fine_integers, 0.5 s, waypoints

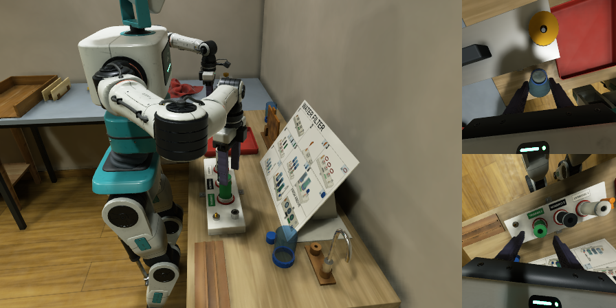R 322 -220 138, -1 1 -100, 47 88 0, 76. L 280 379 121, 0 0 -100, -12 -99 0, 54. Base. Camera 260 -941 648, 8 85 -52, 100 -9 0
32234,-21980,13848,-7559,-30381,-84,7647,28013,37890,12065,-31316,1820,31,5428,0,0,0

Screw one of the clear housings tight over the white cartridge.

41218,-36862,14127,-4795,-30979,-2,7647,30231,18533,18225,-30990,-4924,-28,4638,5,2,2
